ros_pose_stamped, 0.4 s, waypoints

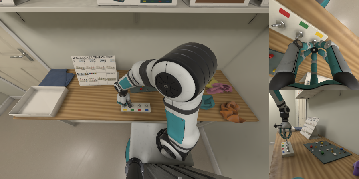R 345 290 86, 0 0 -100, 34 94 0, 23, tips 0 -20 146, 18 -6 146, 12 16 146, -11 16 146, -19 -6 146. Camera 13 192 782, 57 2 -82, 5 -100 0
pose: {position: {x: 0.3447, y: 0.2899, z: 0.0862}, orientation: {x: -0.174, y: -0.985, z: -0.001, w: 0.000}}
gripper: {position: 0.0234}
thumb: {thumb_x: 0.0000, thumb_y: -0.0201, thumb_z: 0.1457}
index: {index_x: 0.0183, index_y: -0.0060, index_z: 0.1463}
middle: {middle_x: 0.0117, middle_y: 0.0159, middle_z: 0.1459}
ring: {ring_x: -0.0114, ring_y: 0.0155, ring_z: 0.1459}
little: {little_x: -0.0185, little_y: -0.0062, little_z: 0.1456}

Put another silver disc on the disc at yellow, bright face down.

pose: {position: {x: 0.3451, y: 0.2904, z: 0.0802}, orientation: {x: -0.174, y: -0.985, z: -0.001, w: 0.001}}
gripper: {position: 0.0195}
thumb: {thumb_x: 0.0000, thumb_y: -0.0189, thumb_z: 0.1447}
index: {index_x: 0.0147, index_y: -0.0051, index_z: 0.1442}
middle: {middle_x: 0.0108, middle_y: 0.0148, middle_z: 0.1454}
ring: {ring_x: -0.0103, ring_y: 0.0127, ring_z: 0.1447}
little: {little_x: -0.0157, little_y: -0.0051, little_z: 0.1438}
